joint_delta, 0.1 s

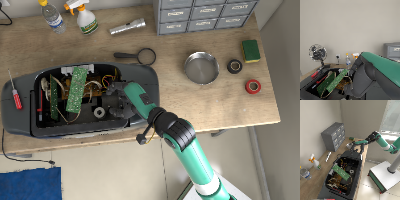R joints 14 14 120 11 -69 39, 735 -76 258, 60 40 -69, 73 -63 26, 24, tips 22 27 153, 23 89 155, 9 54 93. Camera 495 25 1122, 16 -20 -97, -78 -62 0

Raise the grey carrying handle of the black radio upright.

R432504480421484581501t500500500i500500500m500501500
